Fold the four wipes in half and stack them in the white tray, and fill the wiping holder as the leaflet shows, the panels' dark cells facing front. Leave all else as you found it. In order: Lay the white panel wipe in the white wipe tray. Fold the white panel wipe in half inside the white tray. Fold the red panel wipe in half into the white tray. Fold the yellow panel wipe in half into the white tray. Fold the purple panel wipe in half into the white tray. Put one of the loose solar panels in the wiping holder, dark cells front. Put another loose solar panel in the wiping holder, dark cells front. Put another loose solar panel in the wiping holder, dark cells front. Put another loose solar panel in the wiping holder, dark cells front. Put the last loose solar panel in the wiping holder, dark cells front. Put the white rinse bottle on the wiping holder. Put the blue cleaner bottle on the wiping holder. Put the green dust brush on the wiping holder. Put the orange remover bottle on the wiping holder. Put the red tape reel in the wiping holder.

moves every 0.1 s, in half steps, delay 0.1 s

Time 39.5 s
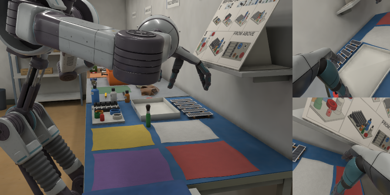C514 R543553520500600500599500486119t521486652i530630654m506630655e495513411 L501568643500600500401500512119t521513652i530370654m506370654e375558676

hold
L505494494
L516484487
L528474479
L522480482
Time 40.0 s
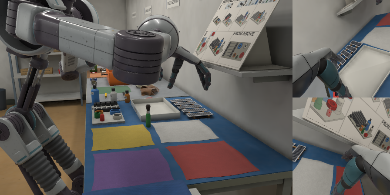C514 R543553520500600500599500486119t521486652i530630654m506630655e495513411 L503566641500600500401500512119t521513652i530370654m506370654e377557677

hold
hold
hold
hold
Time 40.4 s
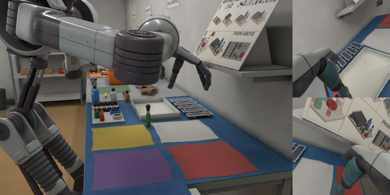C514 R543553520500600500599500486119t521486652i530630654m506630655e495513411 L505564639500600500401500512119t521513652i530370654m506370654e383556680

hold
B497499502
B489495507
B478489514
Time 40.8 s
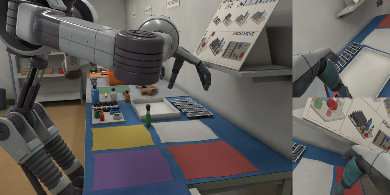C514 R542553521500600500599500487119t521486652i530630654m506630655e494513411 L504565640500600500401500511119t521513652i530370654m506370654e380556679

B467484521
B457479527
B449475532
B444472535
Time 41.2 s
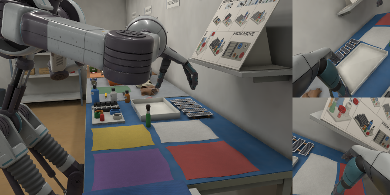C514 R524553526500600500600500495119t521486652i530630654m506630655e485513413 L477564641500600500400500504119t521513652i530370654m506370654e351556672

B442471537
B441470538
L501498498 B442471538
B445473536
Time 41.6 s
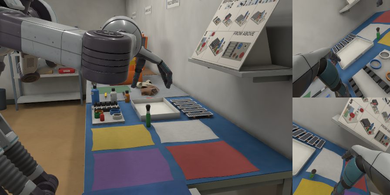C514 R498553530500600500600500506119t521486652i530630654m506630655e473513414 L438564640500600500400500493119t521513652i530370654m506370654e310556656

B451475532
B458479527
B467484521
B477489514
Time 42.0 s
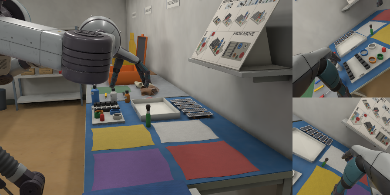C514 R480552532501600500599499513119t521486652i530630654m506630655e465513414 L412563637501600500401501485119t521514652i530370654m506370654e286556645

B488494508
hold
hold
hold
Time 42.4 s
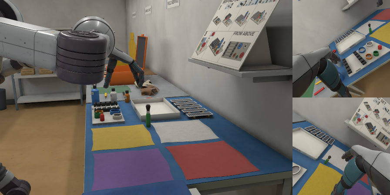C514 R476553532501600500599499515119t521486652i530630654m506630655e461513414 L405564636500600500401501483119t521514652i530370654m506370654e276556639

hold
hold
hold
hold
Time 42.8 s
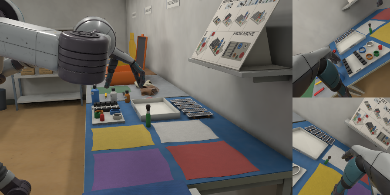C514 R476553532500600500599500515119t521486652i530630654m506630655e462513414 L406564636500600500401500483119t521514652i530370654m506370654e277556640

hold
R513488487501502498500
R525472472505506497500
R539452455509510495500
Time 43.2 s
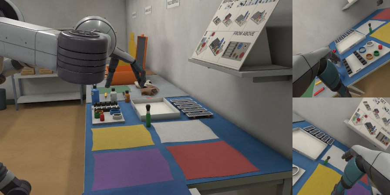C514 R479550530502600501599498513119t521486652i530630654m506630655e460512411 L406564636500600500401500483119t521514652i530370654m506370654e277556640

R549444442512514492500
R556436437513516490500e473470435
R558438438512514492500e472468436
R556436440512514492500e471472440
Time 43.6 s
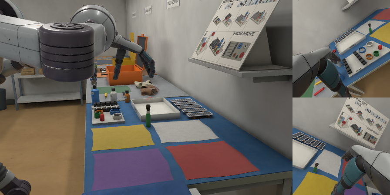C514 R490537518508599510600491503119t521486652i530630654m506630655e455506398 L406564636500600500401500483119t521514652i530370654m506370654e277556640

R555438439512516492500e470478445
R556438437512516492500e470478448
R558438438513514490500e469478449
R558438438513514490500
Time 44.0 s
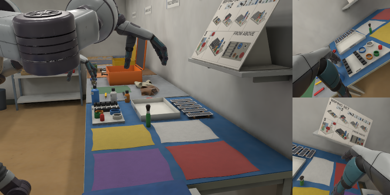C514 R502524505516597517599486491119t521486652i530630654m506630655e449501386 L406564636500600500401500483119t521514652i530370654m506370654e276556640

R556438437510514490500
R555438439510516490500
R556438440513516490500
R556438440513514490500e474480469
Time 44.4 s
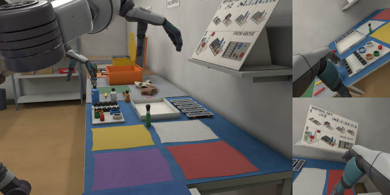C514 R513512493523595523596481480119t521486652i530630654m506630655e444499380 L406564636500600500401500483119t521514652i530370654m506370654e277556640

R556438437513514490500e474478469
R555438439512516492500
R553442440512516492500
R545450451509512492500
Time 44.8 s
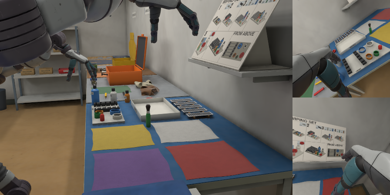C514 R525499481531591529592478468119t521486652i530630654m506630655e439495374 L406564636500600500401500483119t521514652i530370654m506370654e277556640

R532466464506508492500
R517480483
hold
hold
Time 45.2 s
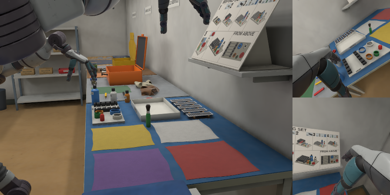C514 R531492474536588531590476463119t521486652i530630654m506630655e437494372 L406564636500600500401500483119t521514652i530370654m506370654e277556640

hold
hold
hold
R499514504499498502500t500503501i500497501m500497500 L518498494t500497501i500503501m500503500
R497530510496494505500t500506501i500493501m500493500 L537498489t500494501i500507501m500507500
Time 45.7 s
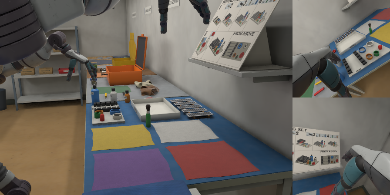C514 R531492475536588530590476463119t521486652i530630654m506630654e437494372 L406564636500600500401500483119t521513652i530370654m506370654e278556641

R496548517492490507500t500509501i500491501m500490500e500506500 L562496483t500491501i500509501m500510500
R497560523491486508500t500510500i500491500m500489500 L579496479500498500500t500490500i500509500m500511500
R495566525490484510500t500510500i500491500m500490500 L584494475t500490500i500509500m500510500
R493568525491484511500t500511500i500490500m500490500 L585494474t500490500i500510500m500510500
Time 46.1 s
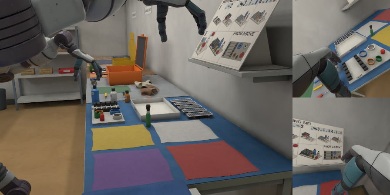C514 R530501478531591528593478470102t522496653i530619655m506620654e438496373 L418563632500600500402500482103t522504653i530381655m506381654e289552650

R491564524492484509500t500511500i500490500m500490500 L585494474t500489500i500510500m500510500
R492562522491486508500t500511500i500490500m500489500e505512507 L583492474498498499500t500489500i500510500m500511500
R492560519491486508500t500511500i500490500m500489500 L576494476t500489500i500510500m500511500
R494552521494488508500t500510500i500489500m500489500 L569494479t500490500i500511500m500511500e574450539
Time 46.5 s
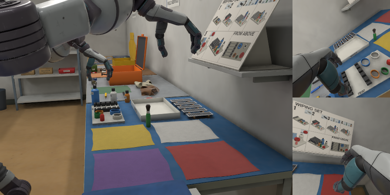C514 R528515483521595524597483482076t522510653i530606655m506606654e439499374 L436562627499600500402499481076t522490653i530394655m506394654e309542664

R493548518494488508500t500499500i500499500m500499500 L564496482t500490500i500509500m500505500e569458530
R493544518492490507500t500510499i500493499m500496499 L562494483t500498500i500504500m500505500e568486514
R495546516493490505500t499500500i500497500m500497500 L561496482500498497500t500498500i500503500m500504500e574542488
R496546517493490505500t500503500i500495500m500495500 L563496476i500503500m500501500e583574467
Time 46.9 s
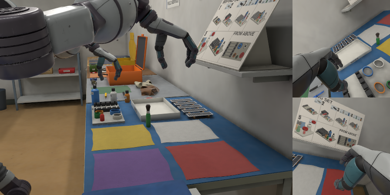C514 R526527487513597520599488493056t521520653i530596654m506597654e441503377 L451560623499600501402499481055t522480653i530405655m506405654e329537669

R499550520494490508500t500502500i500498500m500499500 L569500466t500489498i500509498m500503499e593572465
R504544521493490505500t501500500i500499500 L575500458t500499500i500500499m500501500e599554464
R506544521495490503500t500502500m500499500 L576508448t500501500i500497500
R511538519493492502500t501510499i500493499m500496500 L573506441
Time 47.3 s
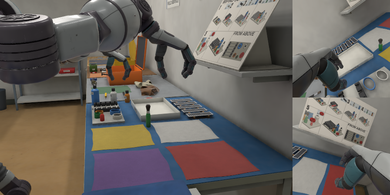C514 R526537491508598515600492501052t522521653i530593655m506595654e443505381 L466560615500600500402500480047t522475653i530410654m506407654e350550661

R512540520493494502500t499500500i501500500m500500501 L570508436
R511538522496494502500t500499500i500502500m500500501 L572508437
R511536522496492502500m500501500 L572510437
R511538522494492501500 L572510437
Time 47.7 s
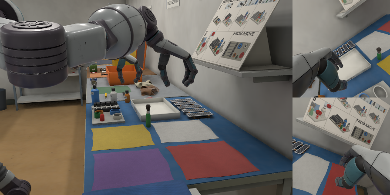C514 R528546495505599512600494506049t521523653i530593654m506594655e447509385 L482562602499600500402499480050t521477653i530407654m506407654e370558651

R512538520493494502500 L570508439
R511538522493494502500e515506523 L572508440
R511536522494494501500 L572508440
R511538522494494501500 L572510440
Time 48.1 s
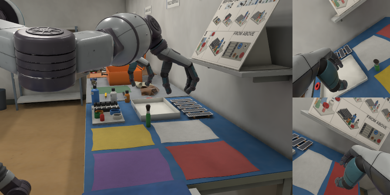C514 R531554499503600507599496511050t522523653i530593654m506594654e450511391 L497564589499600500402499480050t521477653i530407654m506407654e387562639

R511538519496494502500 L572508437
R511538519495492503500 L572508437
R511538522493492502500 L570510439e562496445
R514540521494494501500 L568516444e556494450
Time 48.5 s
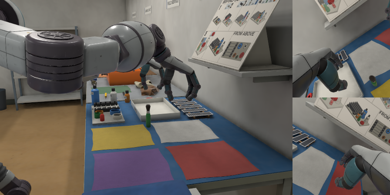C514 R533562504500600503599499517050t522523653i530593654m506594654e453514396 L512566575499600500402499480050t521477653i530407654m506407654e402562626

R516546521497496500500 L564526456
R518556519497496500500e510518526 L554542469e524514455
R523564519e509522528 L544558484e506526458
R526570519e507528529 L536572493
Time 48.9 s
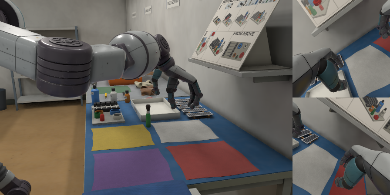C514 R536573508499600500598501520050t522523653i530593654m506594654e455518402 L525572566499600500402499481050t522477653i530407654m506407654e409564616

R527574517e505534529 L534576499
R527572517e505534532 L535576498
R527574517e504534534 L535576498
R525570517e502530532 L531572497
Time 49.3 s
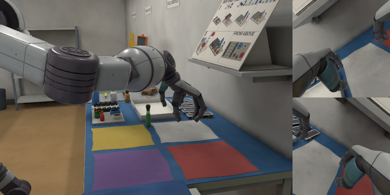C514 R542586511499600499598501520050t522523653i530593654m506594654e456523407 L532586565499600501402499481050t522477653i530407654m506407654e409566612

R520552514e503524525 L524556499
R514534509e502516517 L514538501
R505518504 L504520501
R502502501
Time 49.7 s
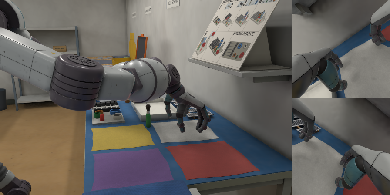C514 R546598514499600499598501520050t522523653i530593654m506594654e457528414 L537598565499600501402499481050t522477653i530407654m506407654e410568608

hold
hold
R500506500 L502506501
R500512500 L502512501
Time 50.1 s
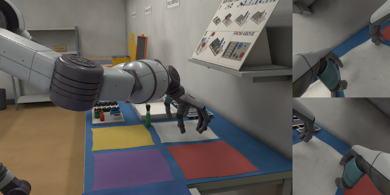C514 R546598514500600500598500520050t522523653i530593654m506594654e456528413 L537598565500600500402500481050t522477653i530407654m506407654e409568609

R500520500 L500520500
R498524499 L498524499
R498524499 L497526500
R500520500 L499522502
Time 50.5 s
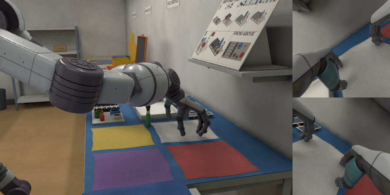C514 R546603514500600500598500520050t522523653i530593654m506594654e456531414 L537603565500600500402500481050t522477653i530407654m506407654e408570608

R500516500 L500516500
R500512500 L500512500
R500510500 L500510500
R500512500 L500512500m500499500
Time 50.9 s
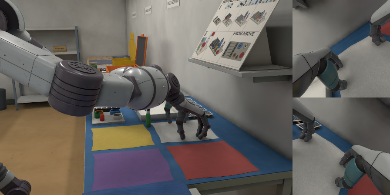C514 R546605514500600500598500520050t522523653i530593654m506593654e455532415 L537605565500600500402500481050t522477653i530407654m506407654e408571608

hold
L500512500499500502500
hold
Rt500500501 Lt500500501
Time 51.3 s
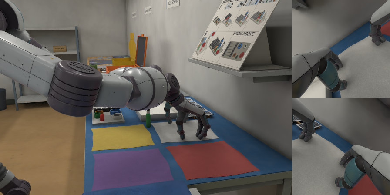C514 R546605514501600500598500520050t521523653i530593654m506593654e455532415 L537605565501600500402501480050t521477653i530407654m506407654e407571607

Li501500501
R500510500501500498500 L500510500500500500500
R500508500501500496500t500499500 L500510500501500496500
Rt500499500 Lt500501500
hold
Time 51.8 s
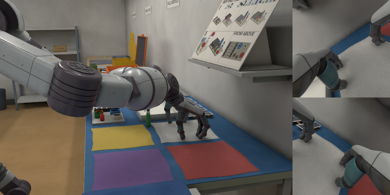C514 R546605514502600500598498520050t521523653i530593654m506594654e455532414 L537605565502600500402502480050t521476653i530406655m506406654e407571608

Lt500502500i499500499
hold
Rt500502500i500499500m500498500 L500510500t500499500i500504499m500501500
Rt500505500i500495500m500495500 Lt500495500i500505500m500505500
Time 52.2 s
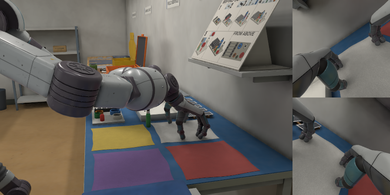C514 R546605514502600500598498520050t521523653i530593654m506593654e455532414 L537605565502600500402502480049t521477653i530408654m506407654e407571608

hold
Rt501505500i500495500m500495500 Li500504500m500505500
R501510498t501506500i500496500m500495500 Lt501495500i500504500m500505500
Ri500496500m500495500 Li500504500m500505500
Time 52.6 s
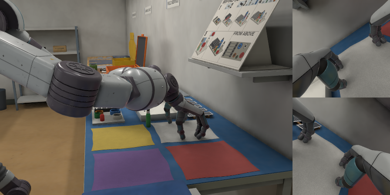C514 R546605514502600500598498520043t521524654i530587654m506587654e455532414 L537605564502600500402502480042t521475653i530413654m506412654e407571608

Rt501507499i500496500m500495500 Lt501494500i500504500m500505500
Rt501507499i500496500m500495500 Lt501493500i500504500m500505500
Rt501503499i500496500m500495500 Li500504500m500505500
Ri500495500m500495500 Lt501492499i500504500m500505500
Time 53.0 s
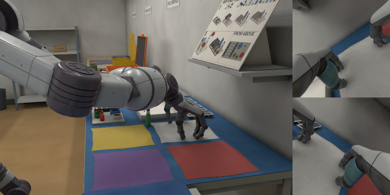C514 R545605514502600500598498520035t521526653i530582654m506580654e455532414 L537605564502600500402502480035t521474654i530419654m506420654e407571608

Ri500495500m500495500 Lt501491499i500504500m500505500
Rt500502500i500495500m500495500 Li500504500m500505500
Ri500495500m500495500 Lt501496499i500504500m500505500
Ri500495500m500495500 Li500504500m500505500
